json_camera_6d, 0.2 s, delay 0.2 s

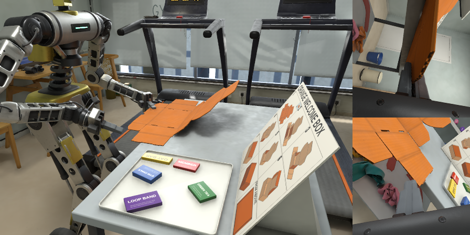R -222 50 1021, 93 35 11, 29 -52 -80, 0. L -115 -44 1326, 41 34 -84, 0 -93 -38, 3. Base. Camera 1219, -1 -93 -38
{"right": {"position": [-0.222, 0.050, 1.021], "rotation": [0.223, -0.776, 0.590, 0.292, -0.524, -0.800], "gripper": 0.000}, "left": {"position": [-0.115, -0.044, 1.326], "rotation": [0.911, -0.158, 0.382, -0.003, -0.926, -0.377], "gripper": 0.003}, "base": [0.000, 0.000, 0.000]}

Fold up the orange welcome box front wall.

{"right": {"position": [-0.221, 0.044, 1.018], "rotation": [0.400, -0.830, 0.389, 0.338, -0.261, -0.904], "gripper": 0.000}, "left": {"position": [-0.114, -0.054, 1.322], "rotation": [0.891, -0.002, 0.454, 0.220, -0.873, -0.436], "gripper": 0.000}, "base": [0.000, 0.000, 0.000]}
